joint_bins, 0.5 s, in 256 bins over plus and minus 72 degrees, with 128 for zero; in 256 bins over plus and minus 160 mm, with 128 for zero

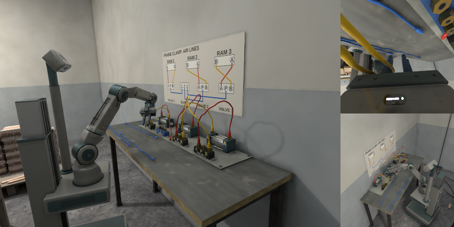R joints -24 33 23 76 -22 115 -10, 436 224 105, -36 -60 -72, 84 -54 3, 24. Torso joints 288. Base. Camera 241 -1088 429, 27 94 -20, 96 -29 -4

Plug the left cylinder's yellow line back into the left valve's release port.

129 129 127 131 128 127 125 55 128 128 128 128
